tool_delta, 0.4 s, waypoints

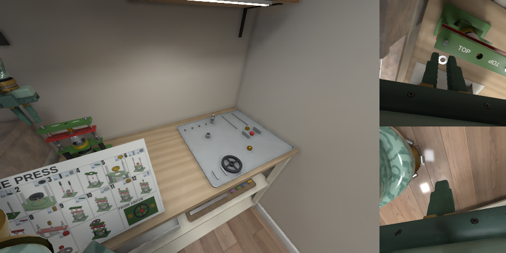R 305 948 -97, 11 98 17, 91 -17 37, 0. L -598 284 400, 0 100 -1, 81 1 58, 15. Base. Head 20 38. Camera 1414, 0 61 79, 100 0 0

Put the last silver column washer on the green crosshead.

R500500500500500500500 L500501500500500500495 B496504501
